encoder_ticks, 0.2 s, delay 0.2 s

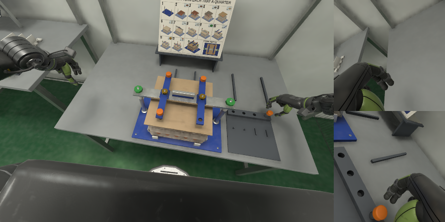R joints 73 64 -113 52 -25 36 104, 505 -523 812, 0 1 -100, 90 44 0, 38, tips 15 20 124, 24 73 125, 7 73 125, -10 40 66, -21 39 59. L joints 112 85 -119 112 -122 59 -123, 463 443 996, 1 1 -100, -94 -33 -1, 51, tips 15 -14 124, 24 -80 125, 6 -80 125, -10 -40 66, -21 -39 60. Torso joints 461. Base. Camera 89 7 1413, 50 5 -86, 10 -99 0
2882,2778,761,2642,1761,2455,3236,38,15,20,124,24,73,125,7,73,125,-10,40,66,-21,39,59,3326,3010,692,3317,664,2716,644,51,15,-14,124,24,-80,125,6,-80,125,-10,-40,66,-21,-39,60,461,0,0,2048

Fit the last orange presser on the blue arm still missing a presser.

2883,2778,760,2645,1759,2452,3239,39,15,20,124,24,73,125,7,73,125,-10,40,65,-21,39,59,3326,3010,692,3317,664,2716,644,51,15,-14,124,24,-80,125,6,-80,125,-10,-40,66,-21,-39,59,461,0,0,2048
